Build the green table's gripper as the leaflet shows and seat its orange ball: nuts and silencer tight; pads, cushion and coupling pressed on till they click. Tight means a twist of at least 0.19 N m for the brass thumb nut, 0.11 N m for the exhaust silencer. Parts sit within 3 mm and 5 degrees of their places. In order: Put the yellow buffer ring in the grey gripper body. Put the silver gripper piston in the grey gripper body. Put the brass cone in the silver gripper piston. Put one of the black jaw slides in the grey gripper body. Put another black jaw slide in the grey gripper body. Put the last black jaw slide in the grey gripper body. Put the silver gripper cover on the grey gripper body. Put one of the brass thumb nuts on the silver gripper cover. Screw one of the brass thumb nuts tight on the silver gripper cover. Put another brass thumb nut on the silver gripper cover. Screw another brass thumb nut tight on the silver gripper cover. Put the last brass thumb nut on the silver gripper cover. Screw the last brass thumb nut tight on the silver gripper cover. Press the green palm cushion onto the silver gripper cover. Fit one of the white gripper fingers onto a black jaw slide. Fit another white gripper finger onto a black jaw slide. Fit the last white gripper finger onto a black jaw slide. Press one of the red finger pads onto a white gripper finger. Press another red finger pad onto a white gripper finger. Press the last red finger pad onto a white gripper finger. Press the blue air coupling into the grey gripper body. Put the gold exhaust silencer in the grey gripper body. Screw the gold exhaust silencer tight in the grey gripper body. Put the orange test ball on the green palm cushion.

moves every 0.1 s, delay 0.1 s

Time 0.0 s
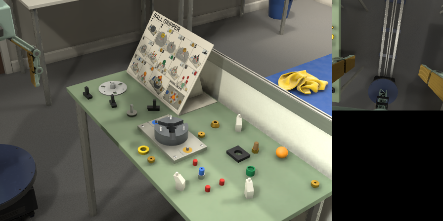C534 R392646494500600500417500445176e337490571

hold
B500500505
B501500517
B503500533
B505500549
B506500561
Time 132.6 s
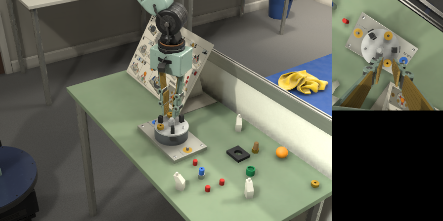C534 R505707572500600500412500547029e422544599

R500500500500458500500
R500500500500458500500
R500500500500458501500
R500500500500458501500
R500500500500458500500
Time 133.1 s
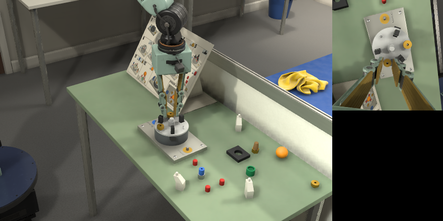C534 R505707572500600500404500471029e422544599

R500500500500458500500
R500499500500458500500
R500500500500458500500
R499500500500458500500
R500500500500458500500
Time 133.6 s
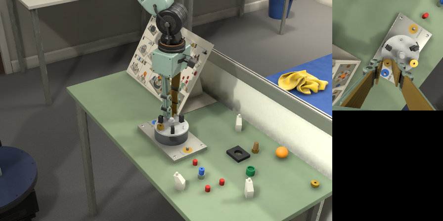C534 R505707572500600500452500412029e422544599

R500500500500458500500
R500500500500458500500
R500500500500458500500
R500500500500458500500
R500500500500458500500
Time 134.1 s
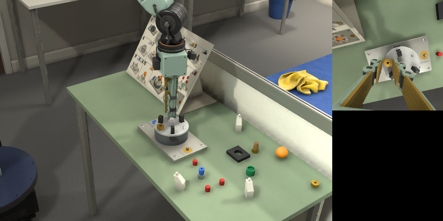C534 R505707572500600500528500404029e422544599

R500500500500458500500
R500500500500458500500
R500500500500458500500
R500500500500458500500
R500500500500458500500
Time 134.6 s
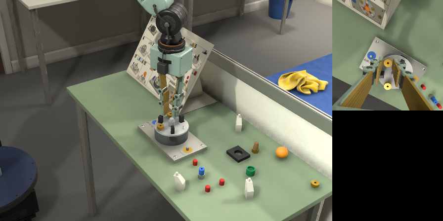C534 R505707572500600500587500451029e422544599

R500500500500458500500
R500500500500458500500
R500500500500458500500
R500500500500458500500
R500500500500458500500
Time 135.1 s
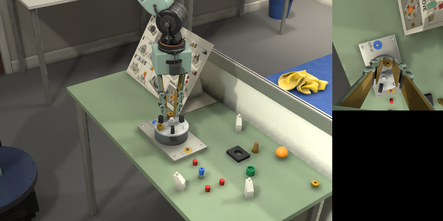C534 R505707572500600500596500527029e422544599

R500500500500458500500
R500500500500458500500
R500500500500461500500
R500500500500476500500
R500500500500491500500
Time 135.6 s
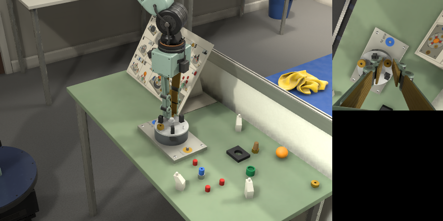C534 R505707572500600500554500584029e422544599

hold
R500500500500500500484
hold
hold
hold
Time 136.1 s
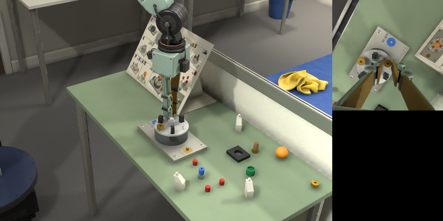C534 R505707572500600500551500586024e422544599

hold
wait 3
R500500500500518500500
R500500500500535500500
R500500500500542500500
R500500499500542500500
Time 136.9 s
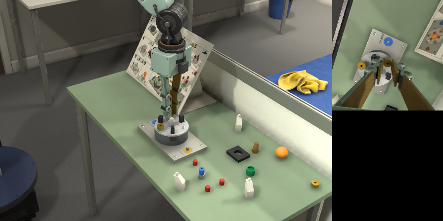C534 R505707572500600500571500571024e422544599

R500500499500542500500
R500500499500542500500
R500500500500542500500
R499500499500542500500
R499500499500542500500
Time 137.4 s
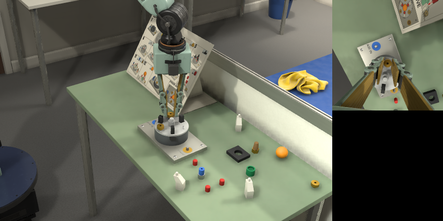C534 R505707572500600500600500501024e422544599

R499500499500542500500
R499500499500542500500
R499500499500543500500
R499500499499542500500
R499500500499542500500
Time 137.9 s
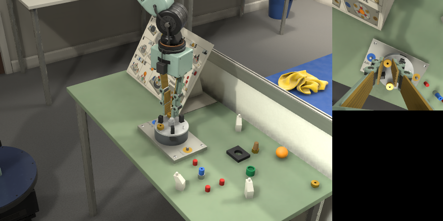C534 R506707572500600501572500430024e422544599

R499500500500542500500
R499500500500542500500
R499500499500542501500
R499500500500542501500
R499500500500542500500
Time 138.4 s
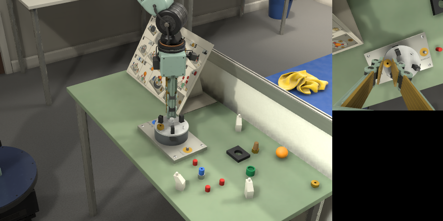C534 R506708572500600500502500400024e422544599

R498500500500542499500
R499500500500542500500
R499500500501542501500
R499500500501542501500
R499500500500542500500
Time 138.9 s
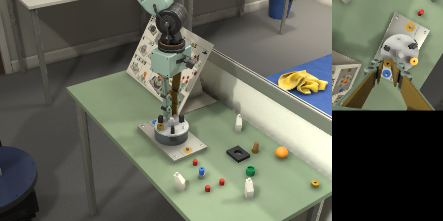C534 R506708572500600500432500427024e422544599

R499500500500543500500
R499500500500542500500
R499500500501542500500
R499500501500542500500
R499500501500542500500
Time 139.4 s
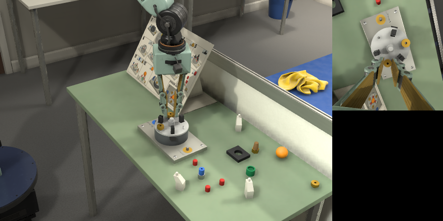C534 R505708572500600500400500496024e422544599

R499500501500542500500
R499500500500542500500
R500500500500542500500
R500500500500542500500
R500500500500542500500
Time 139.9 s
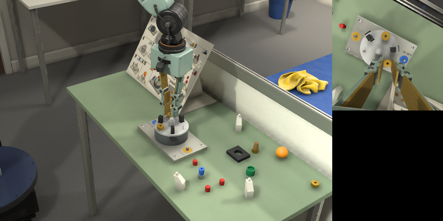C534 R505708572499600500432500573024e422544599

R500500500500542499500
R500500500500542499500
R500500500500542500500
R500500500500533501510
R500500500500516500505
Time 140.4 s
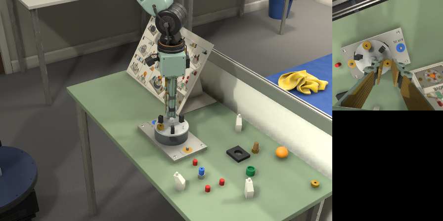C534 R505708572500600500495500600024e422544599

hold
R500500500500500500500
R500500500500490500500
R500500500500474500500
R500500500500462500500
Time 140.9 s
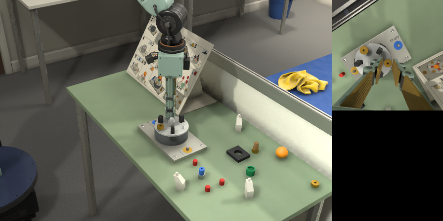C534 R505708572500600500505500600029e422544599

R500500500500458500500
R500500500500457500500
R500500500500457500500
R500500500500458500500
R500500500500458500500
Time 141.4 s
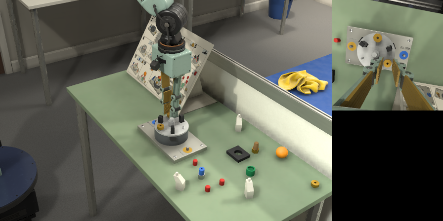C534 R505708572500600500436500577029e422544599

R500500500500458500500
R500500500500458500500
R500500500500458500500
R500500500500458500500
R500500500500458500500
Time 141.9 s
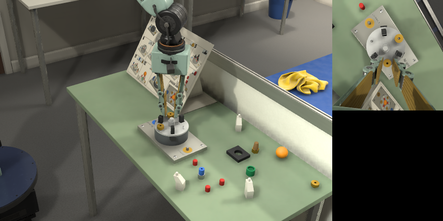C534 R505708572500600500400500509029e422544599

R500500500500458500500
R500500500500458500500
R501500500500458500500
R500500500500458500500
R500500500500458500500
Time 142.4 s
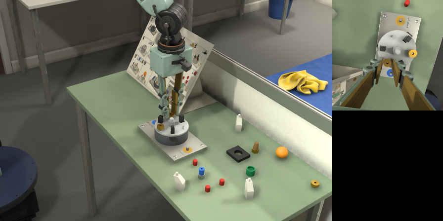C534 R505708572500600500423500437029e422544599

R500500500500458500500
R500500500500458500500
R500500500499458500500
R500500500499458500500
R500500500500458500500
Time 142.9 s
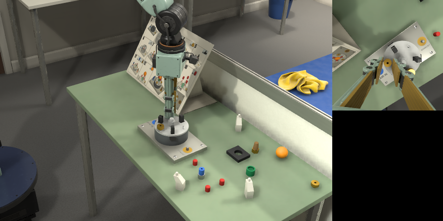C534 R505708572500600500489500401029e422544599

R500500500500458501500
R500500500500458500500
R500500501500458500500
R499500500500458500500
R500500500500458500500
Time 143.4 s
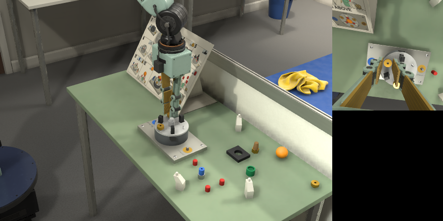C534 R505708572500600500562500422029e422544599

R500500500500458500500
R500500500500458500500
R500500500500458500500
R500500500500458500500
R500500500500458500500
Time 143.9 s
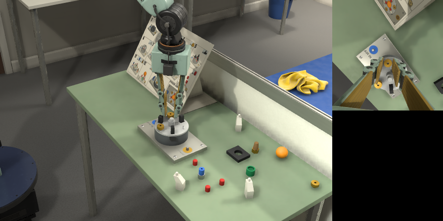C534 R505708572500600500599500488029e422544599

R500500500500458500500
R500500500500458500500
R500500500500458500500
R500500500500458500500
R500500500500461500500
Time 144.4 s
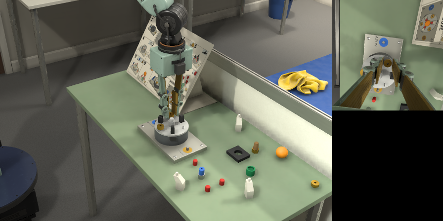C534 R505708572500600500579500561029e422544599

R500500500500476500500
R500500500500491500500
hold
R500500500500501500484
hold
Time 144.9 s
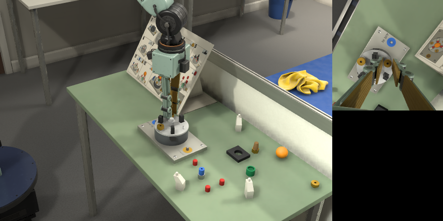C534 R505708572500600500551500586029e422544599

hold
hold
hold
hold
R500500499500517500500
R500500499500534500500
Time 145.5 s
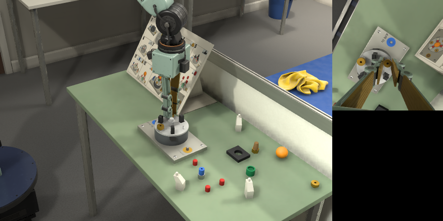C534 R505708572500600500551500586024e422544599

R500500499500542500500
R500500500500543500500
R500500500500543500500
R500500499500542500500
R500500499500542500500
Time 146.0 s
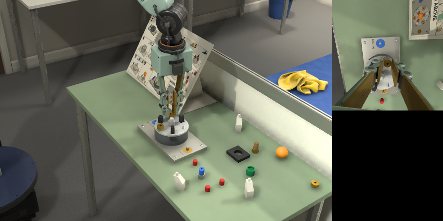C534 R505708572500600500595500531024e422544599

R499500499500542500500
R499500499500543500500
R499500499500542500500
R499500499500542500500
R499500499500542500500
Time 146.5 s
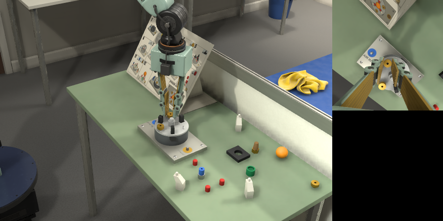C534 R506708572500600500590500456024e422544599

R499500499500542500500
R499500499500543501500
R499500499500543501500
R498500500500542501500
R498500500500542500500
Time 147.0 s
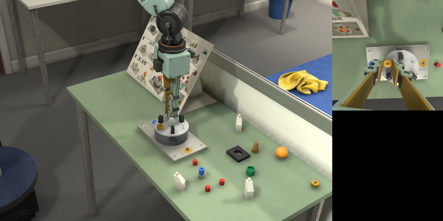C534 R506708572500600500532500405024e422544599

R498500500500542500500
R498500500500542501500
R498500500500542501500
R498500500500542501500
R498500500500542500500
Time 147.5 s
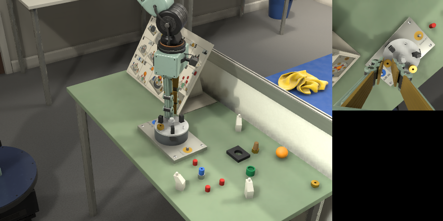C534 R506708572500600500457500410024e422544599

R499500500500542500500
R499500500500542501500
R499500501501543501500
R499500501501542500500
R499500501500542500500
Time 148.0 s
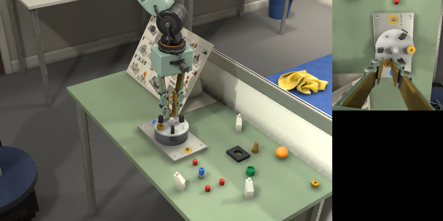C534 R506708571500600500406500466024e422544599

R499500501500542500500
R499500501500542500500
R499500501500542500500
R499500501500542500500
R500500501500542500500
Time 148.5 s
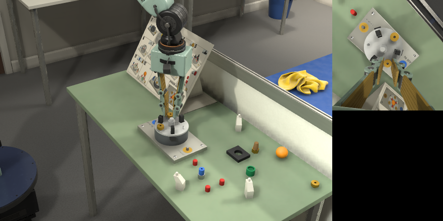C534 R505708571500600499409500542024e422544599

R500500501500542500500
R500500501500542499500
R500500500500542499500
R500500500500542499500
R500500500500542500500
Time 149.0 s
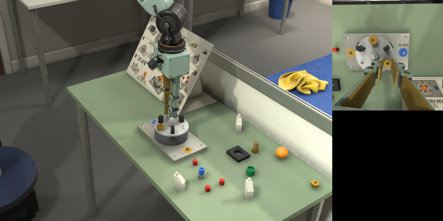C534 R505708572500600500465500594024e422544599

R500500500500533500510
R500500500500516500505
hold
hold
hold
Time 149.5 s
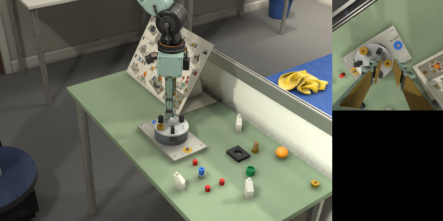C534 R505708572500600500510500600031e422544599

hold
R500500500500491500500
R500500500500475500500
R500500500500463500500
R500500500500459500500
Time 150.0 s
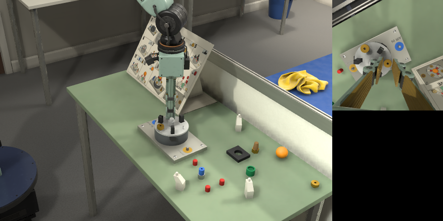C534 R505708572500600500493500600029e422544599

R500500500500458500500
R500500500500458500500
R500500500500459500500
R500500500500459500500
R500500500500459500500
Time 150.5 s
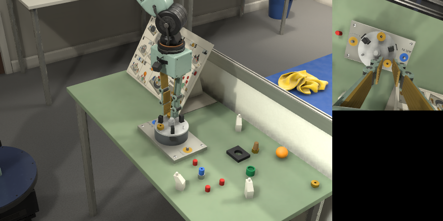C534 R505708572500600500426500567029e422544599

R500500500500459500500
R501500500500459501500
R501500500500459501500
R500500500500458500500
R499500500500458500500
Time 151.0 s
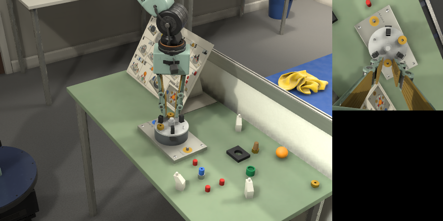C534 R506708572500600500400500498029e422544599

R499500500500459500500
R500500500500459500500
R500500500500459500500
R500500500500459500500
R500500500500459500500
